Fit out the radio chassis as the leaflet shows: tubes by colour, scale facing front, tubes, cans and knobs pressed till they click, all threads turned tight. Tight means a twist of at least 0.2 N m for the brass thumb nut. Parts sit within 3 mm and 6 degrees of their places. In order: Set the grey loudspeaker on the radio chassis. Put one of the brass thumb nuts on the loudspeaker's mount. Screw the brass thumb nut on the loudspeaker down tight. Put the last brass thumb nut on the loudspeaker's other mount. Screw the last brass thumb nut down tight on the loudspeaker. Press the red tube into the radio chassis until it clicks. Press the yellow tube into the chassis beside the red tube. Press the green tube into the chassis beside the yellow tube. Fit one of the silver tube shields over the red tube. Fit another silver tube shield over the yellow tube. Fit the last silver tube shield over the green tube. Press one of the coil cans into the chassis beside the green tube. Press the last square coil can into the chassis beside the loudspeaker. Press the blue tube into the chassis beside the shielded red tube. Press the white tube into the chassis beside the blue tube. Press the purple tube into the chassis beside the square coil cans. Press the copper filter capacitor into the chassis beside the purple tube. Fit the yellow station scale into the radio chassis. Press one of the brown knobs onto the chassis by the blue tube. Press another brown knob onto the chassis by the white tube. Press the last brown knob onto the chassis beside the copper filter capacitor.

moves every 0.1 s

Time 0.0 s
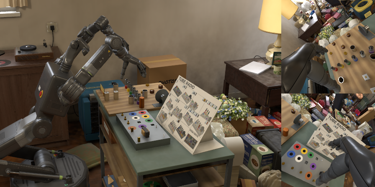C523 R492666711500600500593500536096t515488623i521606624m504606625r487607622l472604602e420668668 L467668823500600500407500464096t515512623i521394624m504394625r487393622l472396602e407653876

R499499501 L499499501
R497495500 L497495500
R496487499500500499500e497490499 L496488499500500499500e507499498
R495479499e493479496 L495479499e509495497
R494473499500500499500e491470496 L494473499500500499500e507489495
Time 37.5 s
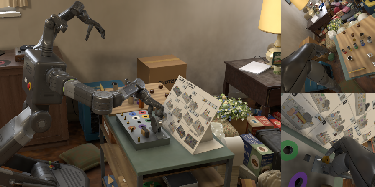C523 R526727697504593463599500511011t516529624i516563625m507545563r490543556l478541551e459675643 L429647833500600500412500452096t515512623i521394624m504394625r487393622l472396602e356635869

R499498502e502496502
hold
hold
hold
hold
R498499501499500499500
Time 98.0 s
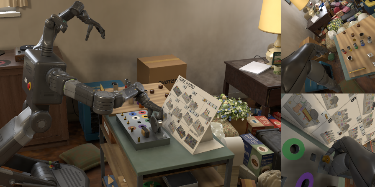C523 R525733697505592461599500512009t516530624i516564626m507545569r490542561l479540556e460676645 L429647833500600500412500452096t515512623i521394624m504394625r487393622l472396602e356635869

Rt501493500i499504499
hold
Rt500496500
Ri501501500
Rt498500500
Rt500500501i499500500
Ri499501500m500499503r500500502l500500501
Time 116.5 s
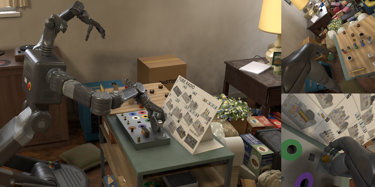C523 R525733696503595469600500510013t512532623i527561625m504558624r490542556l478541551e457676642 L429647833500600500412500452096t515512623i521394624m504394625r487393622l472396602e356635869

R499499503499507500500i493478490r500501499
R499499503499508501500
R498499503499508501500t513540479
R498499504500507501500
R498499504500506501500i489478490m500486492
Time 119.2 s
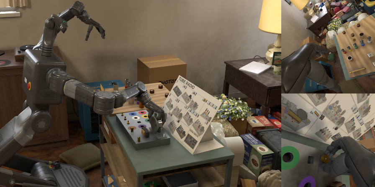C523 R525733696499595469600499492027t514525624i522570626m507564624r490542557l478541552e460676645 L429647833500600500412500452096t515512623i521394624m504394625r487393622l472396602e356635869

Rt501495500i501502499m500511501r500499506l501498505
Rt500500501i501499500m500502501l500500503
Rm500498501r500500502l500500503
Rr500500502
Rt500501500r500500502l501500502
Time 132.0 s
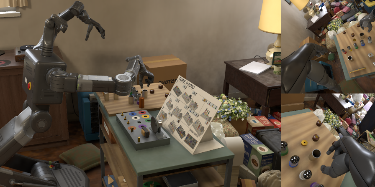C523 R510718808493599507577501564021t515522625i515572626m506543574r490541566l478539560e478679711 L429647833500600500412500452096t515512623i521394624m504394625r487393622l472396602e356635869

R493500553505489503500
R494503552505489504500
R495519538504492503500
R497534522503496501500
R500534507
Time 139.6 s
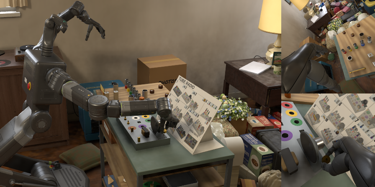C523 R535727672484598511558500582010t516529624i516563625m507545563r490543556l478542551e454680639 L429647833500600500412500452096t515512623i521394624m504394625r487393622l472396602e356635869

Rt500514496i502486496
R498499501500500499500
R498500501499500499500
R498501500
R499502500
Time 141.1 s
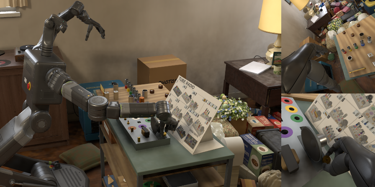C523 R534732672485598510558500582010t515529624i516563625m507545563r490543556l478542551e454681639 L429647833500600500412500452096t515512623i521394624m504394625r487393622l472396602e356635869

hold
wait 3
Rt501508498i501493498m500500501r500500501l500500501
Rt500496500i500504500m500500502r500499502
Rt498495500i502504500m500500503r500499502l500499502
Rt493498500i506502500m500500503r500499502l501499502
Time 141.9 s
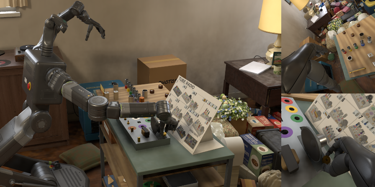C523 R534732672485598510558500582014t514526624i517566625m507545565r490542558l478542552e454681639 L429647833500600500412500452096t515512623i521394624m504394625r487393622l472396602e356635869

Rt488502500i512498500r500500502
Rt487507500i513494500m500500502r500500502l501500502
Rt491508500i508493500
Rt500510500i501491499r500500501
Rt508513499i494487497m500500501r500500501
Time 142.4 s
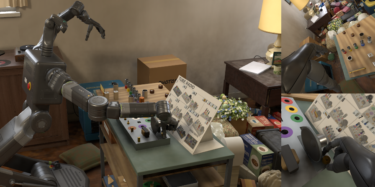C523 R534732672485598510558500582006t499532625i531560626m507545568r490542560l479541555e454681639 L429647833500600500412500452096t515512623i521394624m504394625r487393622l472396602e356635869

Rt512514498i492485495l500500501
Rt513509499i493489496m500500501
Rt513509499
Rt514509498i494490495
Rt514510497i494489495m500500501
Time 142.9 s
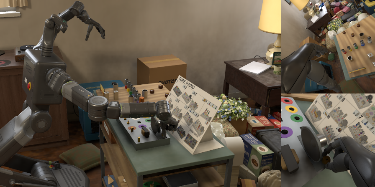C523 R534732672485598510558500582002t503534625i527557626m506545569r490542561l478541556e454681639 L429647833500600500412500452096t515512623i521394624m504394625r487393622l472396602e356635869

Rt514512496i493489494r500500501
Rt514513496
Rt513515495i495487495
Rt512516495i496486495
hold
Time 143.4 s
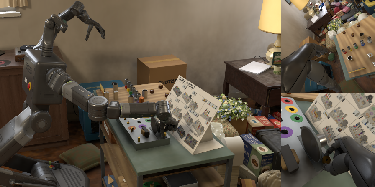C523 R534732672485598510558500582010t513529625i518562625m506545570r490542562l478541556e454681639 L429647833500600500412500452096t515512623i521394624m504394625r487393622l472396602e356635869

R499499500t503500499i497502500
Rt501497499i499505500
Rt500496499
Rt495498500i504503500
Rt489501500i510499500
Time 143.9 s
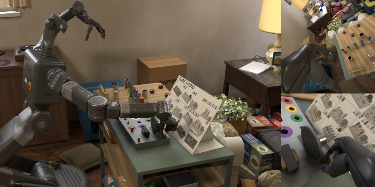C523 R534732672485598510558500582016t515525624i516567625m507545570r490542562l478541556e454681639 L429647833500600500412500452096t515512623i521394624m504394625r487393622l472396602e356635869

Rt485506500i514495500
Rt487508500i512492500
Rt495509500i505492499
Rt505512500i497489498
Rt512514499i492486496
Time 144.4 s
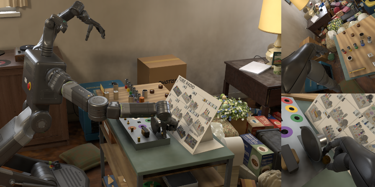C523 R534732672485598510558500582002t500534625i530557625m507545570r490542562l478541556e454681639 L429647833500600500412500452096t515512623i521394624m504394625r487393622l472396602e356635869

Rt514509499
Ri494489496
Rt513509498
Rt514510497i494489495
Rt514511497i493489495
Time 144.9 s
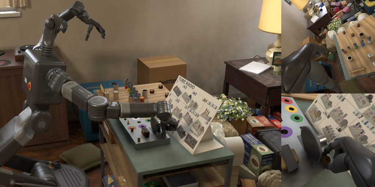C523 R535732672485598510558500582004t504533625i527558626m507545570r490542562l478541556e454681639 L429647833500600500412500452096t515512623i521394624m504394625r487393622l472396602e356635869

Rt514513496i493489494
Rt514514495i494488494
Rt513516495i496487495
R499498500
Rt504501499i497501500
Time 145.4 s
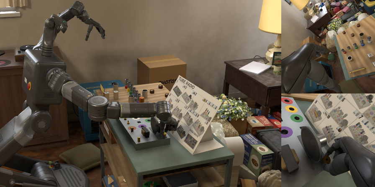C523 R534732672485598510558500582010t514529625i518562625m507545570r490542562l478541556e454681639 L429647833500600500412500452096t515512623i521394624m504394625r487393622l472396602e356635869

Rt502498499i497503500
Rt501496500i497505500
Rt498497500i501503500
Rt492499500i508501500
Rt486504500i513496500
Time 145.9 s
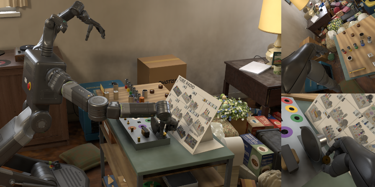C523 R534732672485598510558500582016t513525624i518567626m507545570r490542562l478541556e454681639 L429647833500600500412500452096t515512623i521394624m504394625r487393622l472396602e356635869

Rt485508500i514493500
Rt492509500i508492500
Rt502511499i500490498
Rt510513498i493487496
Rt512514498i492486495
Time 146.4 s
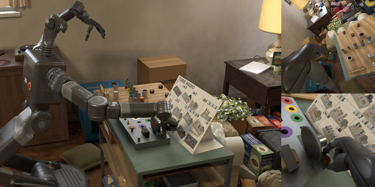C523 R534732672485598510558500582001t501535624i530557625m507545570r490542562l478541556e454681639 L429647833500600500412500452096t515512623i521394624m504394625r487393622l472396602e356635869

Rt513509499i494489496
Rt513509499i494490496
Rt513510498i493490495
Rt514511497
Rt514512496i494488495
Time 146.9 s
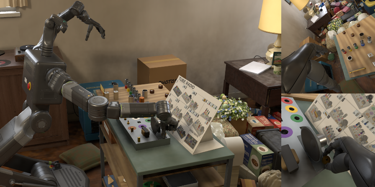C523 R534732672485598510558500582005t504532625i525559625m507545570r490542562l478541556e454681639 L429647833500600500412500452096t515512623i521394624m504394625r487393622l472396602e356635869

Rt514514495i495488495
Rt513515495i495487495
Ri496486495
Rt510517495
Rt504499500i498503500
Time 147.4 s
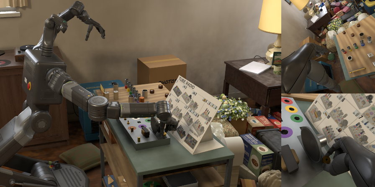C523 R535732672485598510558500582010t515528625i516562626m507545570r490542562l478541556e454681639 L429647833500600500412500452096t515512623i521394624m504394625r487393622l472396602e356635869

Rt502497499i499505500
Rt499497499i500505500
Rt494498500i505503500
Rt487502500i511499500
Rt485506500i514494500
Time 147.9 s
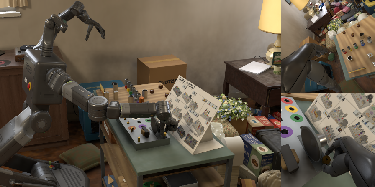C523 R534732672485598510558500582016t512525625i518567626m507545570r490542562l478541556e454681639 L429647833500600500412500452096t515512623i521394624m504394625r487393622l472396602e356635869

Rt489509500i511492500
Rt497509500i503491499
Rt507512499i496488497
Rt512514498i492485495
Rt513509499i493489496
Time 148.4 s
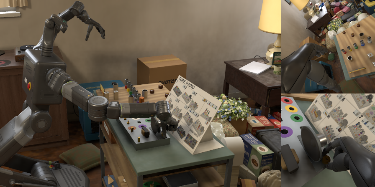C523 R534732672485598510558500582001t501535625i530557625m507545570r490542562l478541556e454681639 L429647833500600500412500452096t515512623i521394624m504394625r487393622l472396602e356635869

Rt513509499
Rt513509498i493489495
Rt514511497i494489495
Ri494489495
Rt514514496i494488495
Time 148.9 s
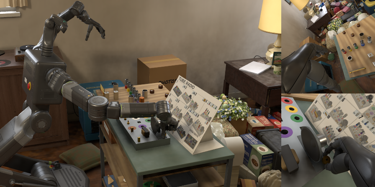C523 R534732672485598510558500582006t506531625i524559626m507545570r490542562l478541556e454681639 L429647833500600500412500452096t515512623i521394624m504394625r487393622l472396602e356635869

Rt513515495i494487495
Rt513516495
Ri498486495
Rt504500499i498502500
Rt502498499i498504500
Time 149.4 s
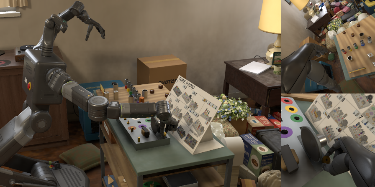C523 R535732672485598510558500582010t515528625i516562626m507545570r490542562l478541556e454681639 L429647833500600500412500452096t515512623i521394624m504394625r487393622l472396602e356635869

Rt501496499i499505500
Rt497497500i503503500
Rt490500500i509500500
Rt485505500i514496500
Rt486508500i513493500
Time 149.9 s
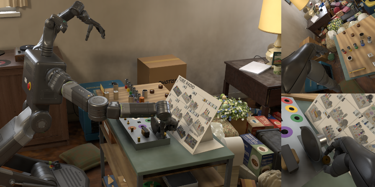C523 R534732672485598510558500582014t506526624i524566626m507545570r490542562l478541556e454681639 L429647833500600500412500452096t515512623i521394624m504394625r487393622l472396602e356635869

Rt493509500i506492499
Rt504511500i498489498
Rt511514499i493486496
Rt512514497i492486495
Rt513509499i493489496
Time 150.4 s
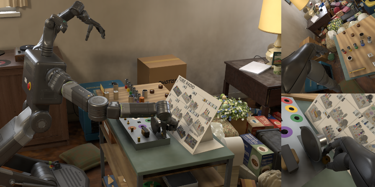C523 R534732672485598510558500582001t502535625i529557625m507545570r490542562l478541556e454681639 L429647833500600500412500452096t515512623i521394624m504394625r487393622l472396602e356635869

hold
Rt514510498i494490495
Rt514511497i494489495
Rt515512496i494489495
Rt514514495i494488495
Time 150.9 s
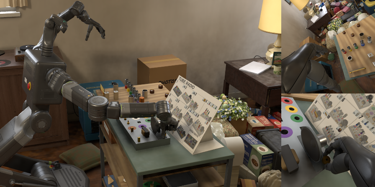C523 R534732672485598510558500582007t507530625i523560626m507545570r490542562l478541556e454681639 L429647833500600500412500452096t515512623i521394624m504394625r487393622l472396602e356635869

Rt513515495
Rt511517495i497486495
hold
Rt503499500i498503500
Rt502496499i498506500
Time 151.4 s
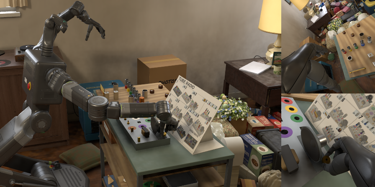C523 R535732672485598510558500582011t515528625i516563626m507545570r490542562l478541556e454681639 L429647833500600500412500452096t515512623i521394624m504394625r487393622l472396602e356635869

Rt499496499i500505499
Rt493498500i506502500
Rt487503500i512497500
Rt485507500i514493500
Rt490509500i509492500
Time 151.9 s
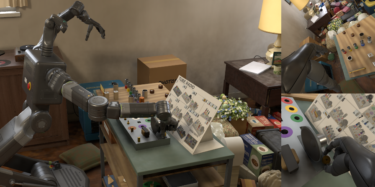C523 R534732672485598510558500582012t503527625i527564626m507545570r490542562l478541556e454681639 L429647833500600500412500452096t515512623i521394624m504394625r487393622l472396602e356635869

Rt499510500i501491499
Rt508513499i494487497
Rt512514498i492486495
Rt514509499i494489496
Ri494490496
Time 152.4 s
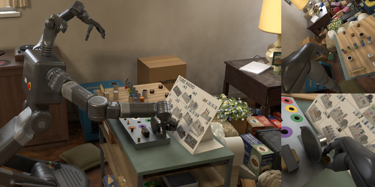C523 R534732672485598510558500582001t502535625i528557625m507545570r490542562l478541556e454681639 L429647833500600500412500452096t515512623i521394624m504394625r487393622l472396602e356635869

Rt513509498
Rt514511497i494489495
Rt514512496i494489495
Rt514513495i494488494
Rt513515495i494487495
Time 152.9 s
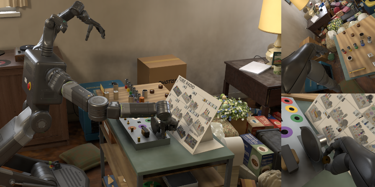C523 R534732672485598510558500582008t508530625i522561626m507545570r490542562l478541556e454681639 L429647833500600500412500452096t515512623i521394624m504394625r487393622l472396602e356635869

Rt512516495
hold
Rt503500500i498502500
Rt501497500i498505500
Rt500496499
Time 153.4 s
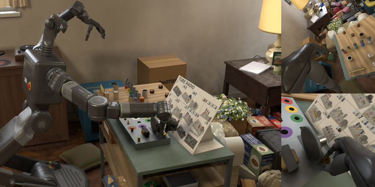C523 R534732672485598510558500582013t516527625i515565626m507545570r490542562l478541556e454681639 L429647833500600500412500452096t515512623i521394624m504394625r487393622l472396602e356635869

Rt496498499i504503499
Rt489501500i510499500
Rt485506500i514495500
Rt487508500i512493500
Rt496509499i505492499
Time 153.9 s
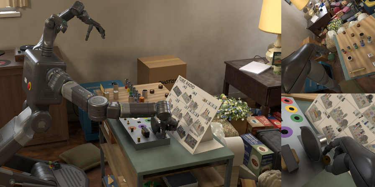C523 R534732672485598510558500582011t503528625i528564626m507545570r490542562l478541556e454681639 L429647833500600500412500452096t515512623i521394624m504394625r487393622l472396602e356635869

Rt505512499i497489498
Rt511514498i492486496
Rt513509500
Rt513509499
Ri494490496
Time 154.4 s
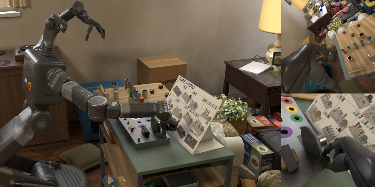C523 R534732672485598510558500582002t503534625i528557625m507545570r490542562l478541556e454681639 L429647833500600500412500452096t515512623i521394624m504394625r487393622l472396602e356635869

Rt514510497i494489495
Rt514511497i494489495
Rt514513496i494488495
Rt513514495
Rt512516495i495487495
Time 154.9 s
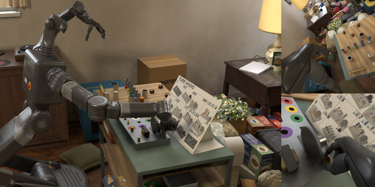C523 R534732672485598510558500582009t509529625i521561626m507545570r490542562l478541556e454681639 L429647833500600500412500452096t515512623i521394624m504394625r487393622l472396602e356635869

Rt511517495
Rt505501500i496502500
Rt503498499i498504500
Rt502496499i499505500
Rt499497500i502503500
